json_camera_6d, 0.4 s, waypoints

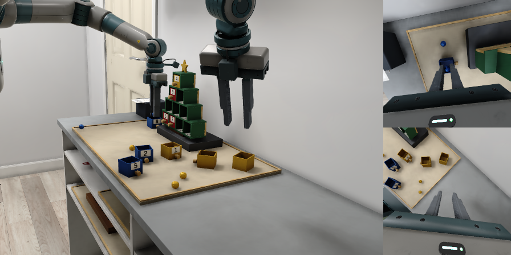R 102 -17 786, 13 81 58, 91 14 -39, 34. L -148 -57 1440, -4 96 26, 49 25 -84, 19. Base. Camera 395, 3 -96 -26
{"right": {"position": [0.102, -0.017, 0.786], "rotation": [0.398, -0.572, 0.717, 0.909, 0.138, -0.394], "gripper": 0.034}, "left": {"position": [-0.148, -0.057, 1.440], "rotation": [0.874, -0.096, 0.477, 0.485, 0.246, -0.839], "gripper": 0.019}, "base": [0.000, 0.000, 0.000]}

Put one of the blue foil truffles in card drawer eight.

{"right": {"position": [0.102, -0.017, 0.786], "rotation": [0.398, -0.572, 0.717, 0.909, 0.138, -0.394], "gripper": 0.034}, "left": {"position": [-0.149, -0.025, 1.449], "rotation": [0.872, -0.098, 0.479, 0.488, 0.246, -0.837], "gripper": 0.015}, "base": [0.000, 0.000, 0.000]}
